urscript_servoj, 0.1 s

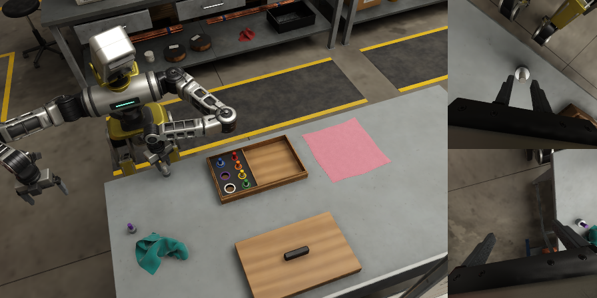R joints 112 71 -92 107 -77 105 -142, 390 -340 211, 0 0 -100, 0 100 0, 110. L joints 81 32 -86 130 -96 94 -60, 292 74 68, 0 0 -100, -38 92 0, 33. Torso joints 364. Base. Camera 1214 143 1238, -61 13 -78, 30 95 -8
servoj([1.9528, 1.2306, -1.6139, 1.8709, -1.3503, 1.8341, -2.4728]) # right
rq_move(0) # right
servoj([1.4182, 0.5501, -1.5079, 2.2672, -1.6825, 1.6443, -1.0426]) # left
rq_move(178) # left
set_torso([0.364])
set_base([0.000, 0.000, 0.0000])

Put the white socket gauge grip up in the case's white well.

servoj([1.9536, 1.2301, -1.6133, 1.8694, -1.3495, 1.8347, -2.4732]) # right
servoj([1.3849, 0.5511, -1.5421, 2.2595, -1.7378, 1.6220, -1.0495]) # left
rq_move(185) # left
